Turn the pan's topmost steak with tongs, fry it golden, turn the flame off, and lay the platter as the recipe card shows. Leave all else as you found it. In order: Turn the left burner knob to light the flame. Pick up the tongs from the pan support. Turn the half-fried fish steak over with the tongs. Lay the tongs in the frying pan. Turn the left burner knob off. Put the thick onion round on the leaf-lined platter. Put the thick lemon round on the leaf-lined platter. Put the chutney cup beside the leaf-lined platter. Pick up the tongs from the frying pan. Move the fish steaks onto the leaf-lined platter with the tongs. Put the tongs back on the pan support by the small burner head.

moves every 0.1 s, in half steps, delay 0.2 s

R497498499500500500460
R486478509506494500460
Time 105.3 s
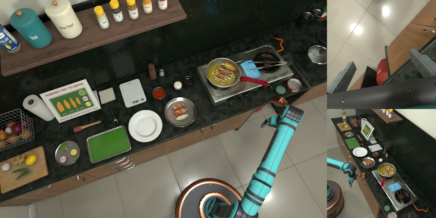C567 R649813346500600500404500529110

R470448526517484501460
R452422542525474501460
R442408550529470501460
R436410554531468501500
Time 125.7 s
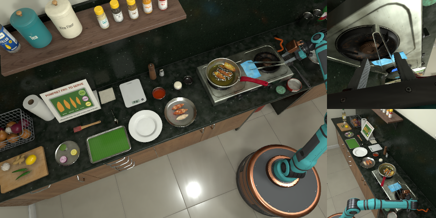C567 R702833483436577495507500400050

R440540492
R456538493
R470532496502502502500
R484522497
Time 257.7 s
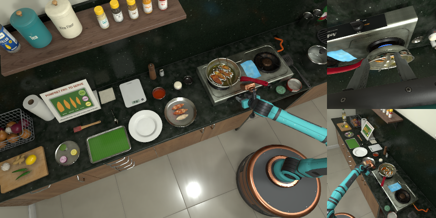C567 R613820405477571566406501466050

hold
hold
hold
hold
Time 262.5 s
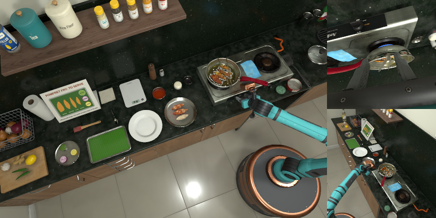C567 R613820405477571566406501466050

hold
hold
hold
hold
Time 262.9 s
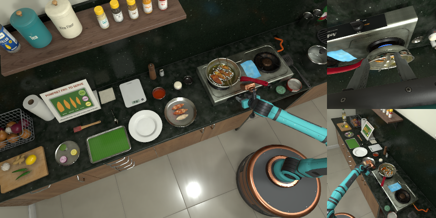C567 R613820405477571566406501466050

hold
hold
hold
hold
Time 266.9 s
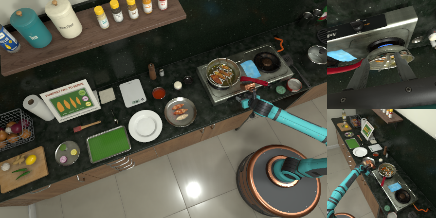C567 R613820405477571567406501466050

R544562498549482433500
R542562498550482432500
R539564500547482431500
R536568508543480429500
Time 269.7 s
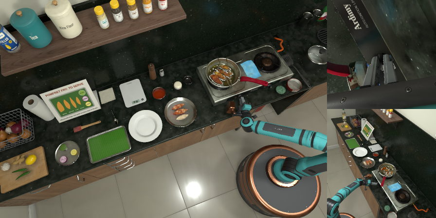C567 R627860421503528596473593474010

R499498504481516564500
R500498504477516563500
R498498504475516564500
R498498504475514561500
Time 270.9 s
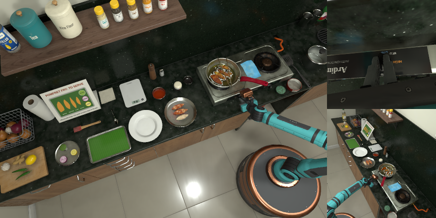C567 R626860420476560576407507464009

R501494503497502507500
hold
hold
R501498498
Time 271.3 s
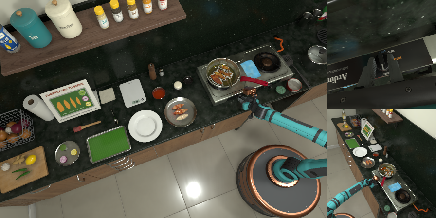C567 R626860421469562572406493465024

R501498498
hold
hold
R508480477502500494500
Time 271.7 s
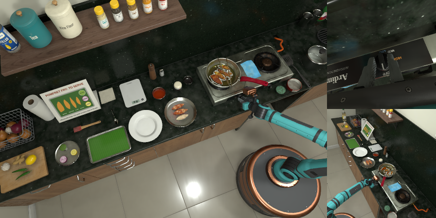C567 R626860421469562572406493466024

R513460458503500491540
R515428442502500488540
R509404441500500489540
R498378446493500491519
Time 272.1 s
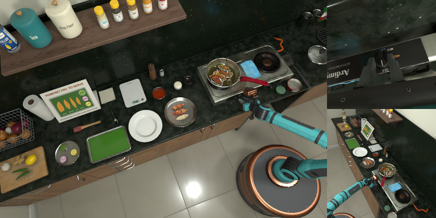C567 R627856417471562573406496466036

R488358451488500491500
R483346453486498493500
R480344455485496495500
R482356455487492495500
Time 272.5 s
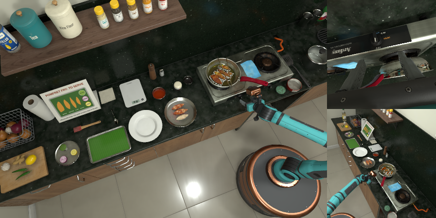C567 R626837409475566571406500466066

R482370457489486496500
R481390461491476496500
R478410463494466498500
R478432466496454500500
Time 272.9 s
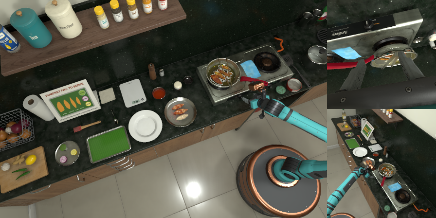C567 R623813401473572564408500461066

R477450466499446502500
R478462466501440503500
R477468467502436501500
R479470466502434501500
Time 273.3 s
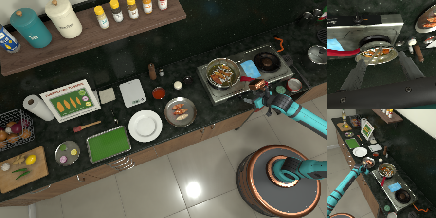C567 R619802396458574553421500439066

R479470467501432501500
R480472465501432504500
R481472464501434504500
R483474464500434504500
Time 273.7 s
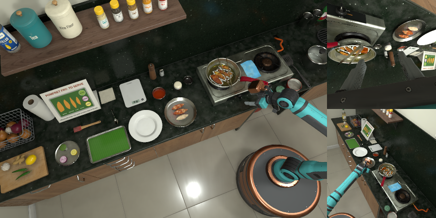C567 R615798390441573535449501414066

R484474466501438502500
R489482476501456502500
hold
hold
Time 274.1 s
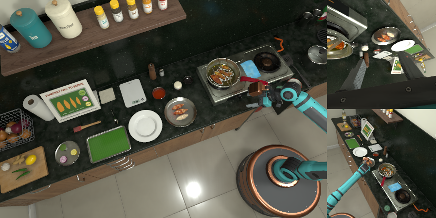C567 R612793385431572512484501401066

hold
R502500498
hold
hold
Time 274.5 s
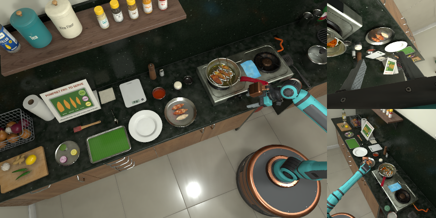C567 R612793384430571507490501401066

hold
R502500498
hold
hold
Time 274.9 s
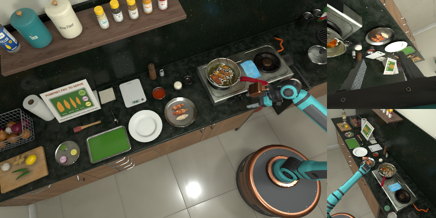C567 R612793384430572507490500401066

hold
hold
B500503500
B500510500
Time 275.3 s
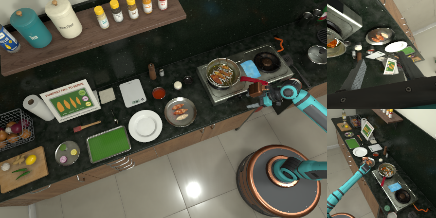C567 R612793384430572507490500401066

B500518500
B500525501
B499531501
B499538501
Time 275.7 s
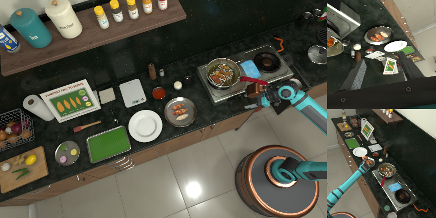C567 R607793383430571507490500401066

B499545500
B499551501
B499557501
B499562501
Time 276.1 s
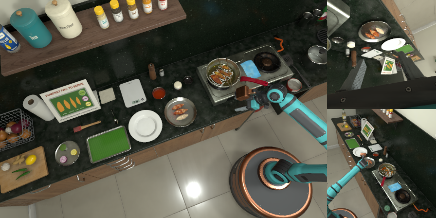C567 R592793379430571507490500400066

B499566501
B499569502
B499572502
B499575501
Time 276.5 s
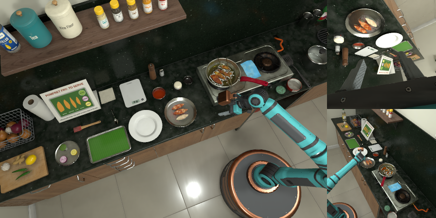C567 R566793372430571507490500400066

B498576501
B498577501
B499578502
R500498498 B499577502
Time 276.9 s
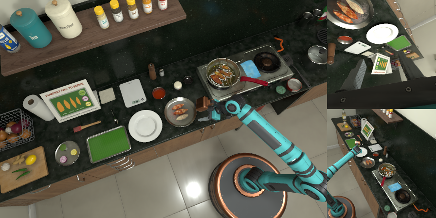C567 R536793364430572507491500400066

B499576502
B498573501
B499571501
B499567501
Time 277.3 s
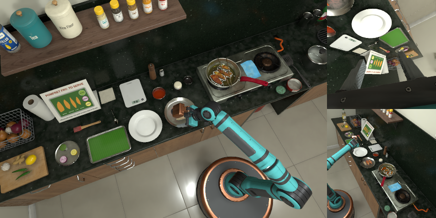C567 R505793355430572506491500400066

B499564501
B499559501
B499554501
B499547501
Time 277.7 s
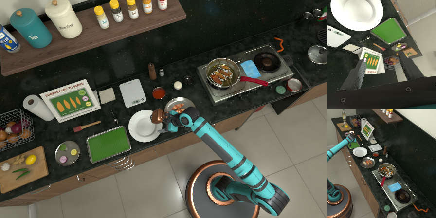C567 R479793348430572506492500400066

B499541501
B499535501
B500528501
B500521500
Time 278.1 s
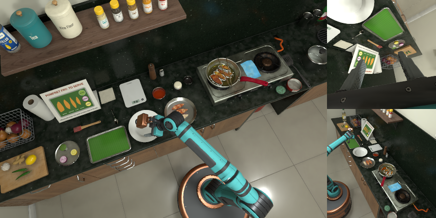C567 R460793342430572506492500400066

B500514500
hold
hold
hold
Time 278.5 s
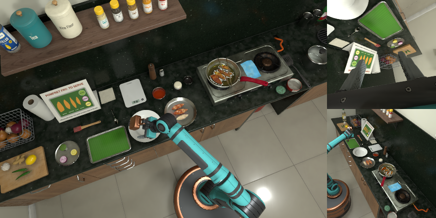C567 R452793340430572506492500400066

hold
hold
R452514496500490500500
R399530492500478500500
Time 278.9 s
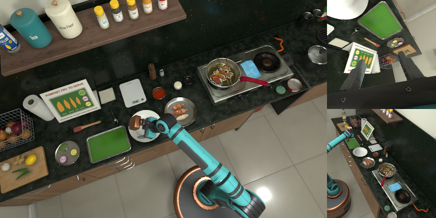C567 R453793340430572506492500400066

R355546490500468498500
R342550490500466498500
R342548486500466500500
R343546486500466500500
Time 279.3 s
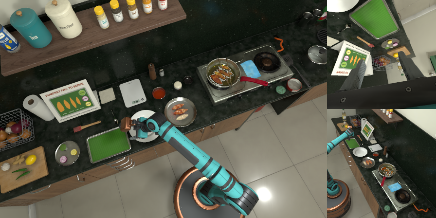C567 R437798340431572498504500400066

R344546487500464500500
R344548487500464500500
R345548488500464500500
R345548490499464502500
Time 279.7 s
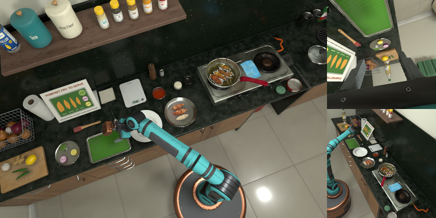C567 R411807338434573485523501403066

R346546490499464502500
R346546489499464502500
R345546488500464500500
R346548490500464500500
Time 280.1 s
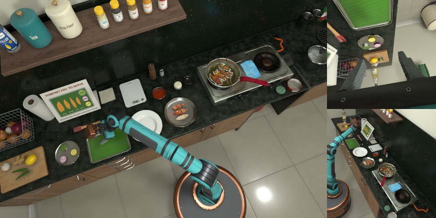C567 R384815336438573471543501410066

R349548490500466500500
R351552492500466500500
R356558488500468500500
R361570489500470500500
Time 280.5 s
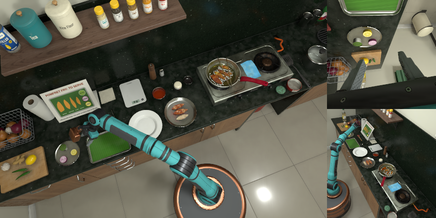C567 R358824335446574460560500420066

R369584486499472502500
R377594485499474501500
R383604485499476501500
R392604484500478500500
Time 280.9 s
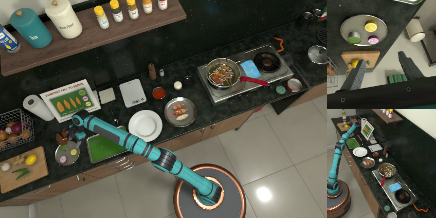C567 R335836333454574451573500432066

R426576489
R462540494
hold
hold
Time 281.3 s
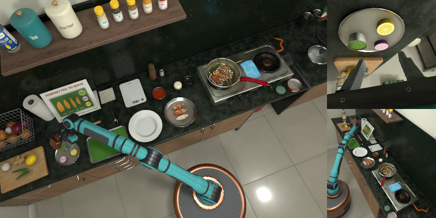C567 R318853331461575446580500441066

hold
hold
hold
hold
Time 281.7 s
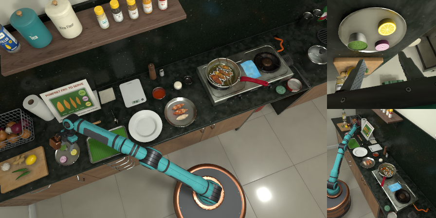C567 R318853331460574446581500441066

R502492499
hold
hold
hold
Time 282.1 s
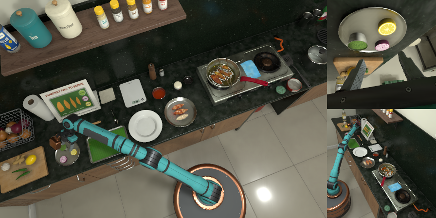C567 R318853331460574446581500441066

R479516465
R456536433
R439554411
R441558417
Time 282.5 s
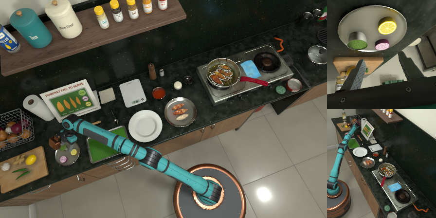C567 R316853329460574446580500441066

R458554439
R472552459
R485550473
R493546483
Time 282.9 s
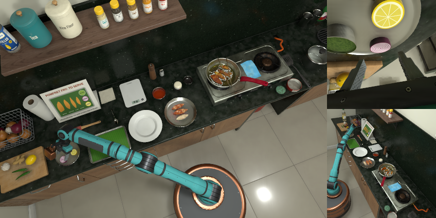C567 R307864317461575446581500441066

R498532491
hold
hold
hold
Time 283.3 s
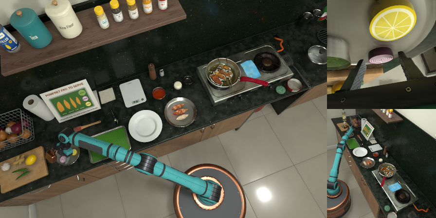C567 R305871314460574446581500441066

R502496499500498500497
hold
R502496499500500500497
hold
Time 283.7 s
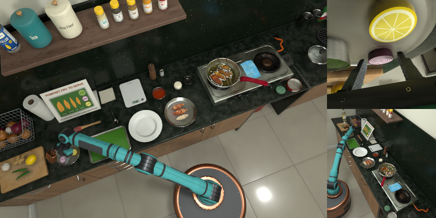C567 R305872314461574446581500441063

R504496499500500500497
hold
R502496499500500500497
R502496499
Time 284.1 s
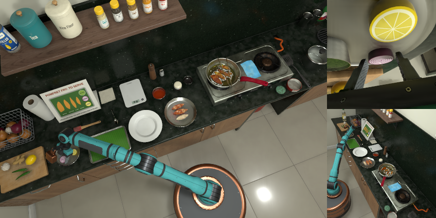C567 R305872314461574446581500441057

R502496499500500500497
hold
R503496498501500502497
R503496498
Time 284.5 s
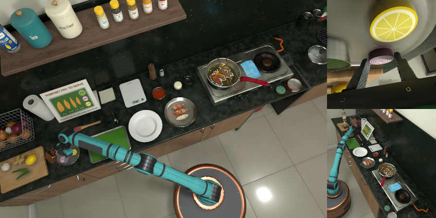C567 R305871314461574446581500441051

R503496498500500500497
hold
hold
hold
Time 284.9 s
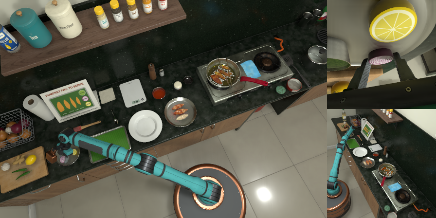C567 R305872314461574446581500441048

R504466499
R507434500
R518398504501504502500
R533380508501508502500
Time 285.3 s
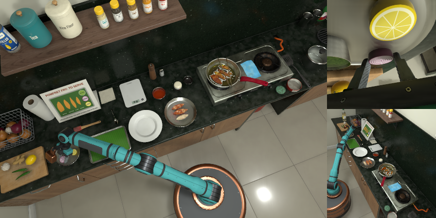C567 R305870314461574446581500441048

R553362515501514502500
R570352520498518501500
R584356526498522501500
R594368528500526500500
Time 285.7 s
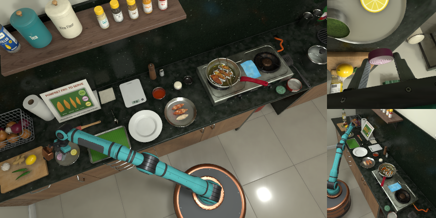C567 R310850316458574448578500437048

R607390530500530500500
R621412534500536500500
R634440537500540500500
R642462538500544500500
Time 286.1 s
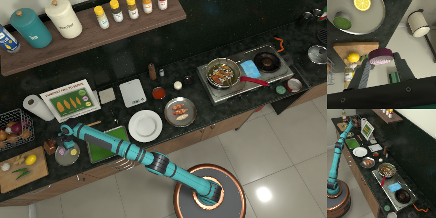C567 R326829321450574455567500426048

R651480540502548501500
R660492544503552499500
R668496545503554499500
R673498547501556498500
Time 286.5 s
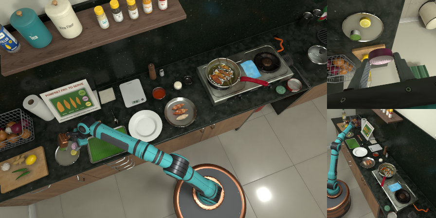C567 R349824327440574468546500411048

R673498547500556500500
R674500547501556498500
R668508547502554498500
R660520546502552498500
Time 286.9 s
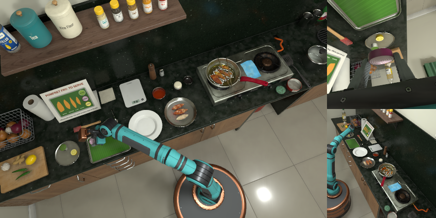C567 R377824335433573488516499401048

R642550542502548498500
R623580537502544498500
R604614532502540498500
R585634527502536500500
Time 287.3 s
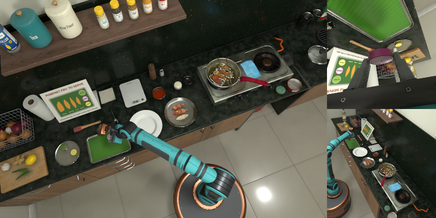C567 R403828343433574508487499401048

R562610519502526500500
R534566511
hold
hold
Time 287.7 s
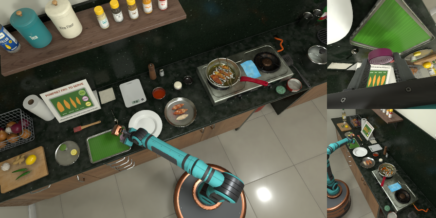C567 R416848347435573521469500405048

R502498499499500498500
hold
hold
hold
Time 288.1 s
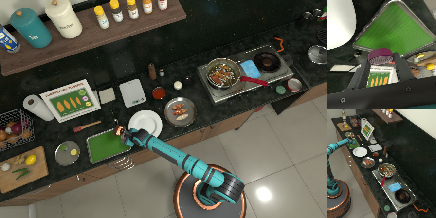C567 R417850347436574522468500405048

R480534505
R460572512
R447598518
R451596517
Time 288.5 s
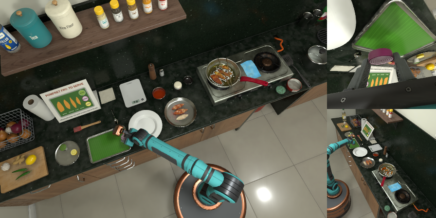C567 R415852348436574522468500405048

R470576510
R484558503
R496536501
hold
